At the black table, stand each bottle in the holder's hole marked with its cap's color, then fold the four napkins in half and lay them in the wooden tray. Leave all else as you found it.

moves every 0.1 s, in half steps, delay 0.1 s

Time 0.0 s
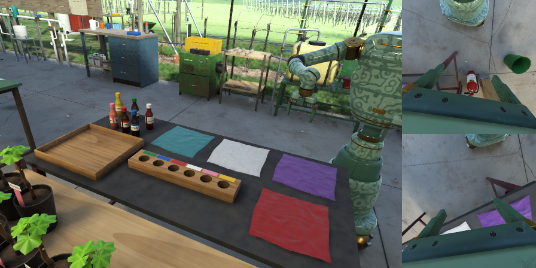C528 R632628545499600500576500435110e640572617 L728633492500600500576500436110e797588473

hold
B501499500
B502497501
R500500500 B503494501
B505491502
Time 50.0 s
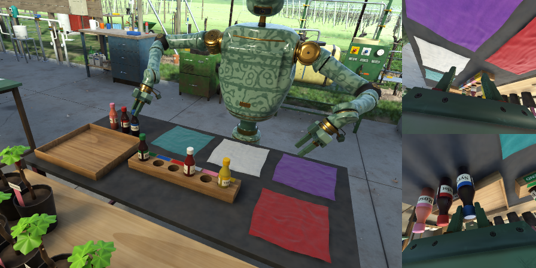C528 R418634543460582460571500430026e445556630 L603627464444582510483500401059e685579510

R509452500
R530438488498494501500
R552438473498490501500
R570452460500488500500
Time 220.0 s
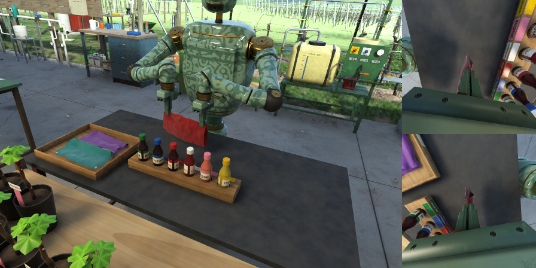C528 R457625535500600500553500585002e407590587 L500625508500600500447500415002e566587496

B501447487
B502450488
B502453489
B502456490
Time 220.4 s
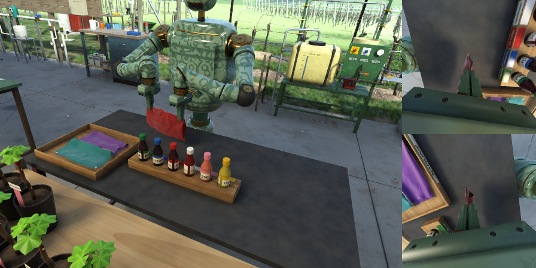C528 R434625549500600500556500583002e386590602 L476625520500600500443500418002e542587505

B502460490
B501465491
B501469492
B501473494
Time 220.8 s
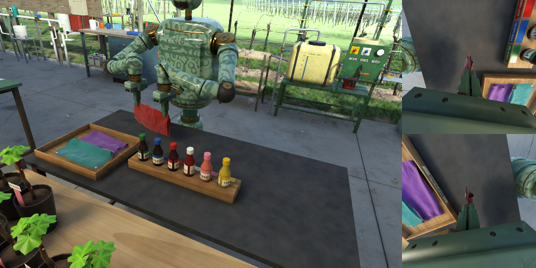C528 R419625558500600500558500581002e375590611 L460625528500600500441500419002e528587511

B501479495
B501484496
B500489497
B500494499
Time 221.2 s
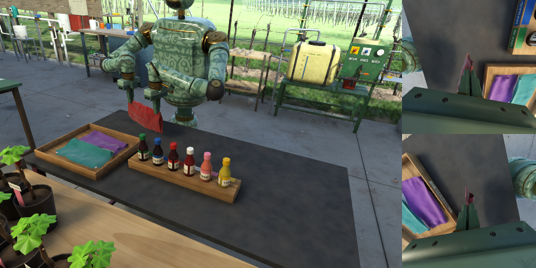C528 R409625564500600500560500580002e366590618 L450625534500600500440500420002e518587515

hold
hold
hold
hold
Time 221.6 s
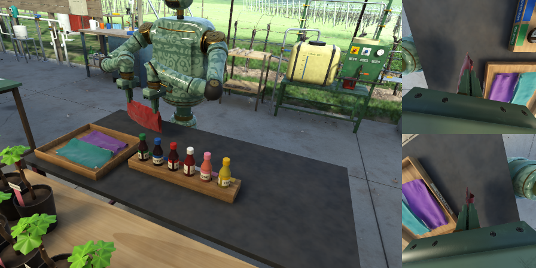C528 R408625565500600500560500580002e365590619 L448625535500600500440500420002e517587516

hold
hold
R481494493496498502500 L484494494496498502500
R460488486494496505500 L464486490494496505500
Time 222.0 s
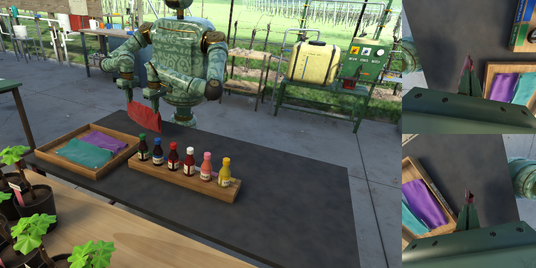C528 R408625565500600499559500580002e364590620 L448625535500600500440500420002e515586516

R440482475492496506500 L445480486492494506500
R427478466488494508500e492500515 L434478478488494508500
R422480462486492509500e500508513 L432478473486492509500
R422480457486492509500e504510509 L431478471486492509500
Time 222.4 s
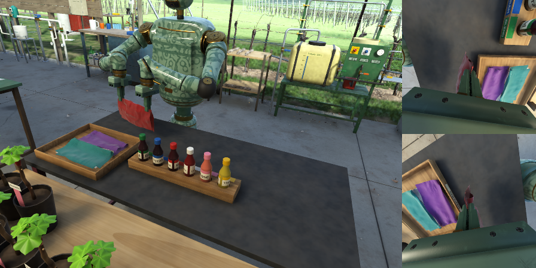C528 R396622560496600494556507582002e363589622 L437622531496600494443493418002e507584516

R425482454485492509500e509514500 L434482467485492509500
R429486447484492512500e515518495 L437486461484490512500
R434492440482490513500e524522486 L441490455484490512500
R441494437480490514500e528524485 L447494450481492511500
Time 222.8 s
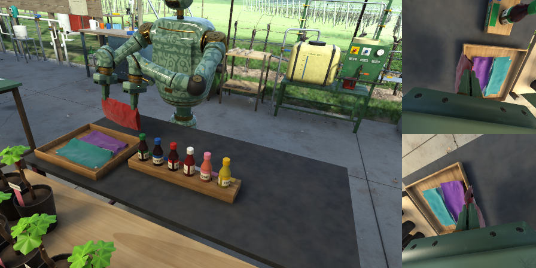C528 R379618549491598483550520584002e364592623 L423618524491598483450481416002e496583519

R447500439477492513500e525522488 L454500449476494514500
R450502437474494515500 L457502447474494515500
R457502436472494515500 L461502445472494515500
R460502435472494515500 L463504445472494515500
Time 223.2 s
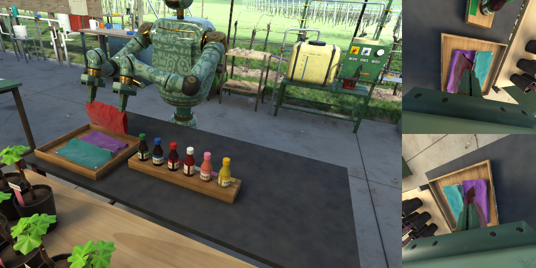C528 R367618535484593467542537583002e369596620 L412617512484593467457463417002e490585522

R462506429471496514500 L466508441474496515500
R466512428473496513500 L467512436474498515500
R471518434475498512500 L470520437476500511500
R477524442478500510500 L476526445480500509500
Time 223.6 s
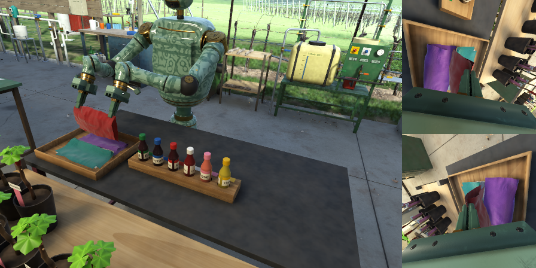C528 R358620520476583449535556575002e371596617 L404619499477583449465444425002e488585524

R484522457484500508500 L482522458485500509500
R491516471489500505500 L488516470489502505500
R496508486 L495508485495502503500
R500502496496500502500
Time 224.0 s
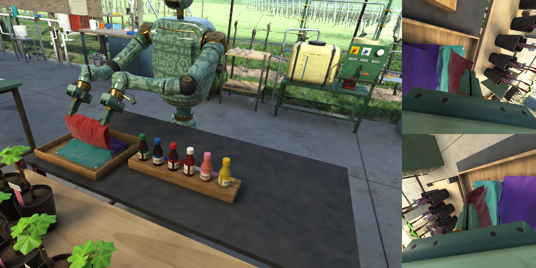C528 R354624510472575440532566568002e373596615 L399624489472575440468434432002e487585524

hold
hold
hold
L500500500
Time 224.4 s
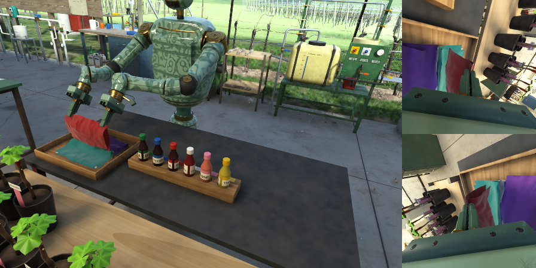C528 R354625510471574439531567567002e373597615 L399625489472575440469433432002e487585524

hold
hold
hold
hold
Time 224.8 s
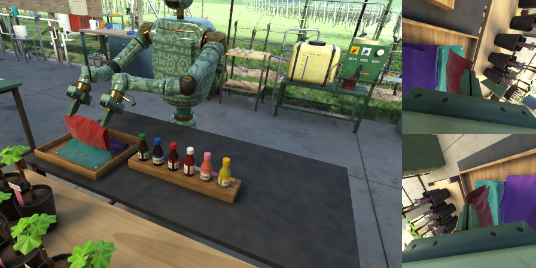C528 R354625510472574439531567567002e373597615 L399625489472575440469433432002e487585524

hold
R502508504 L502508504
R503520505 L503520507
R505528511 L506528513
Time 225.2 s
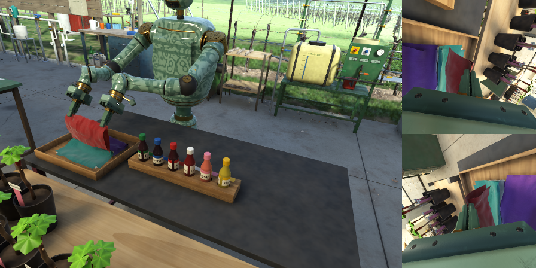C528 R354625510472574439531567567002e373597615 L399625489472575440469433432002e487586524

R508532516 L508532516
R510532522 L510534522
R512530525 L512530525
R515528528 L515528528
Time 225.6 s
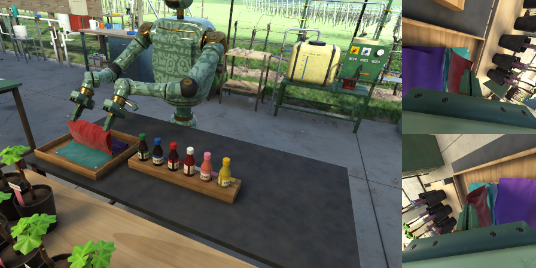C528 R355632513471574439531567567002e374600619 L401632492472575440469433432002e489589526

R515524531 L516524530
R515524531502498499500 L515524531
R514526529504500498500 L514526529502498499500
R514526529504500498500 L514528529504500498500
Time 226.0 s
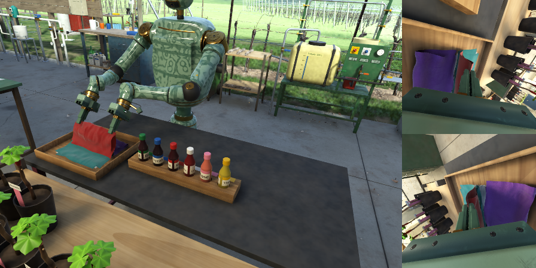C528 R358639520472574439531567568002e374604625 L404639499472574440469433432002e492594528

R514528529504500498500 L514528529504500498500
R514528529504500498500 L514528529504500498500
R513528527504500498500 L512528530504500498500
R513530527504500498500 L513528527504500498500
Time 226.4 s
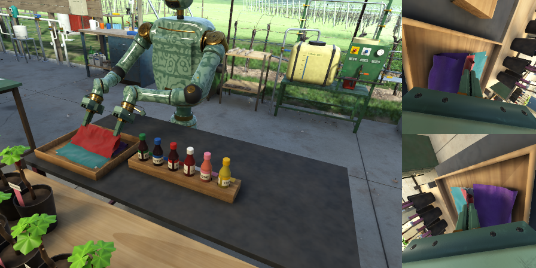C528 R361645526473576442532564569002e375607631 L407645505473577442468436430002e494598530

R512528525504500498500 L512528525505500497500e504508505
R511526524505500497500 L511528524
R510522522 L510522522504500498500
R509518518504500498500 L509516518504500498500
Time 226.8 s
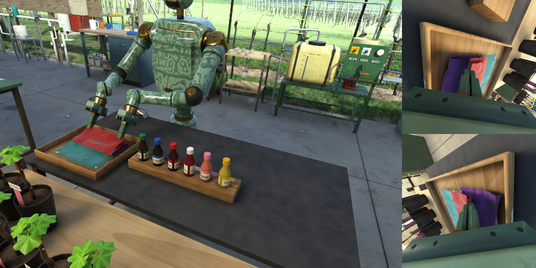C528 R364651531474579444533562572002e376609635 L409651510474579444467438429002e495600532

R506512513 L507512514
R503506507 L503506507
hold
hold
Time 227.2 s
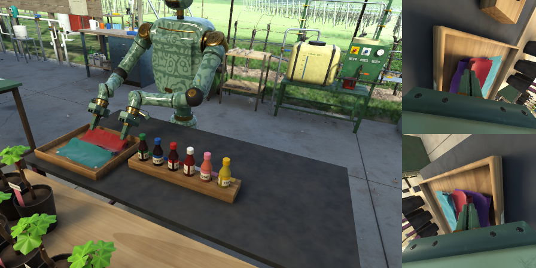C528 R365654534475580445534560573002e376610637 L410654513475580445467440428002e496602533

hold
R505504506 L503504507
R508510512 L506510513
L505508511
hold
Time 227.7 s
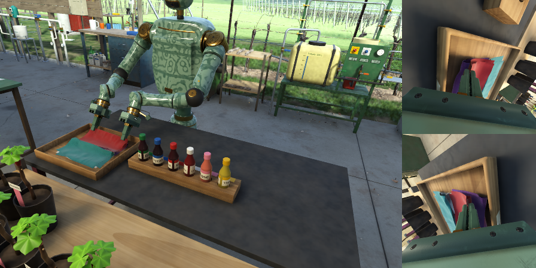C528 R366656536475580445534560572002e377611638 L411656515475580445467440428002e496603534

hold
hold
hold
R502496504500500500520 L501494502500500500520
R502492504 L502492504
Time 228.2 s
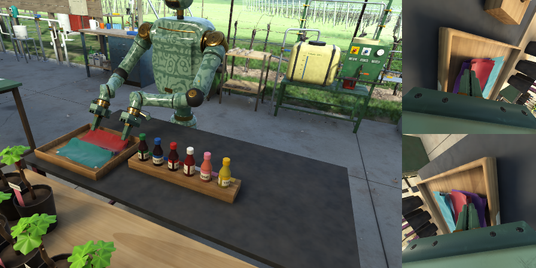C528 R366656536475580445534560573002e377611638 L411656515475580445467440428002e496603534

hold
hold
R501498502
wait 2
R500500500 L500498500
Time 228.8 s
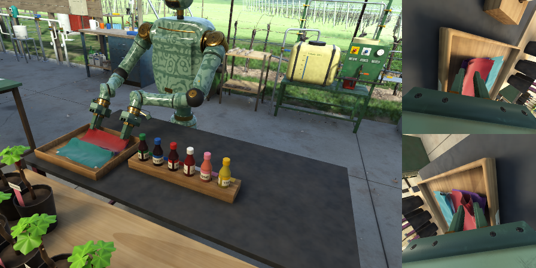C528 R366655536475580446534560573022e376611639 L411655515475580445467440428022e496603534

hold
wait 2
R505482511500500500503 L505482511500500500503
R509464520500500500510 L510464522500500500510
R515448531502500499500 L516448530502500499500
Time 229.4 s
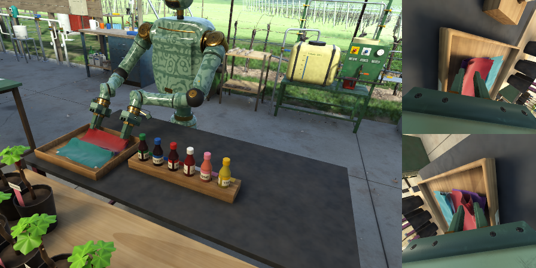C528 R367652538475580445533560573032e376610641 L412652517475580445467440427032e497603534

R520438537504500498521 L519438535505500497521
R524432542511502495500 L522432536511502495500e505500497
R528434540518504491521 L525434535516502492521e501498497
R532434540520504491500 L531434534519502489500e499500503
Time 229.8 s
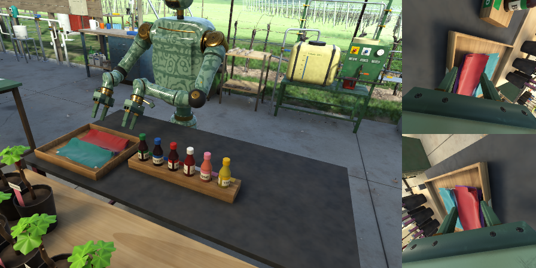C528 R371641545476582449535557575053e374610644 L416641524476583449465444425053e499604534

R536438538520504491517 L536440534519502489518e496502506
R538446539520504491500 L534446535520502491500e495500503
R537454536518504491509 L532456531518502491508e494484483
R529466528516502492500 L527466525514502491500e498464463
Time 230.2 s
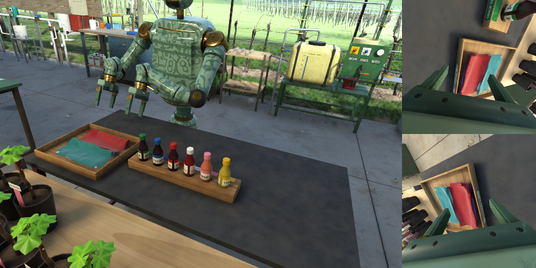C528 R378627554481590462541543581091e373608639 L423627531480591462459457419092e499604534

R523478520513502494500 L522478518510502493500e501456460
R512488512 L513490509e501472475
hold
hold
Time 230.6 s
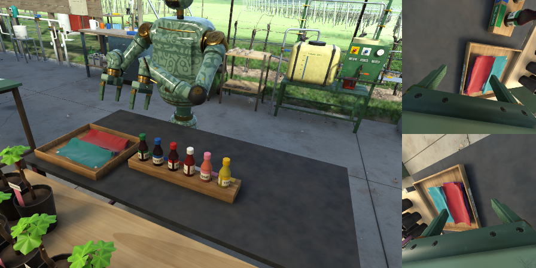C528 R383622559483594469544535583100e371605636 L428622535483594469457465417100e499597527

R500500500
hold
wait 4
L501498502
hold
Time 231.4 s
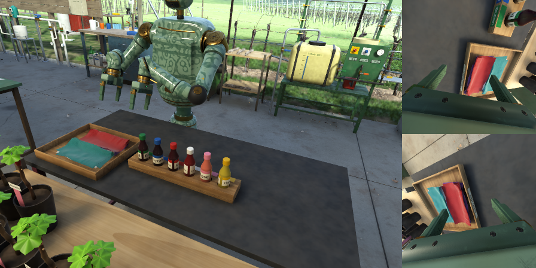C528 R383622559484594470544534583100e371605636 L428622535484594469457465417100e499597527

hold
hold
hold
hold
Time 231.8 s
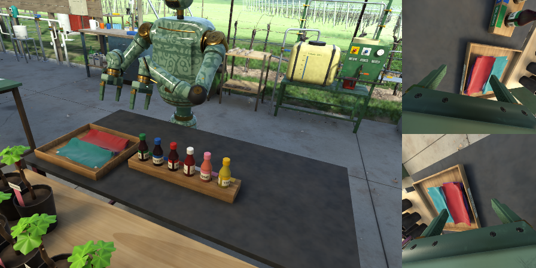C528 R383622559484594470544534583100e371605636 L428622535484594469457465417100e499597527

hold
hold
hold
hold
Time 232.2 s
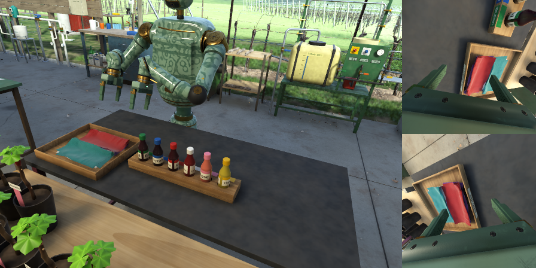C528 R383622559484594470544534583100e371605636 L428622535484594469457465417100e499597527

done
